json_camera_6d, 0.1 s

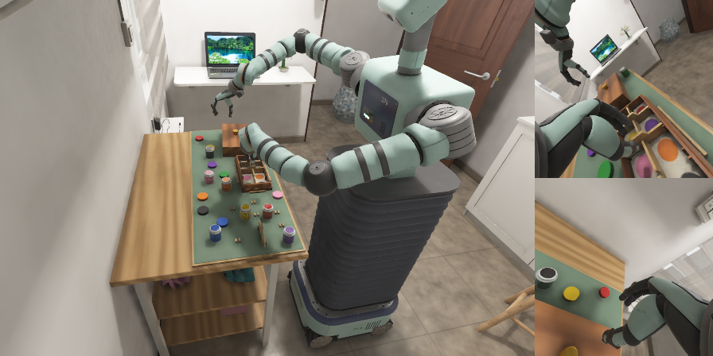R -191 -277 1258, -6 80 60, -97 -17 14, 50, tips 12 8 105, 20 71 105, 5 71 105. L -61 -61 1104, 2 74 67, 29 64 -71, 21, tips 13 -23 105, 20 -56 106, 5 -56 106. Base. Camera 695, 6 -80 -60
{"right": {"position": [-0.191, -0.277, 1.258], "rotation": [-0.216, 0.577, -0.787, -0.975, -0.175, 0.139], "gripper": 0.050, "thumb": [0.012, 0.008, 0.105], "index": [0.020, 0.071, 0.105], "middle": [0.005, 0.071, 0.105]}, "left": {"position": [-0.061, -0.061, 1.104], "rotation": [0.957, -0.205, 0.204, 0.289, 0.639, -0.712], "gripper": 0.021, "thumb": [0.013, -0.023, 0.105], "index": [0.020, -0.056, 0.106], "middle": [0.005, -0.056, 0.106]}, "base": [0.000, 0.000, 0.000]}

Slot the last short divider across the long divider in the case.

{"right": {"position": [-0.190, -0.277, 1.257], "rotation": [-0.216, 0.578, -0.787, -0.975, -0.175, 0.139], "gripper": 0.050, "thumb": [0.012, 0.008, 0.105], "index": [0.020, 0.071, 0.105], "middle": [0.005, 0.070, 0.105]}, "left": {"position": [-0.056, -0.046, 1.078], "rotation": [0.907, -0.287, 0.310, 0.422, 0.604, -0.676], "gripper": 0.022, "thumb": [0.013, -0.022, 0.105], "index": [0.020, -0.057, 0.106], "middle": [0.005, -0.056, 0.106]}, "base": [0.000, 0.000, 0.000]}
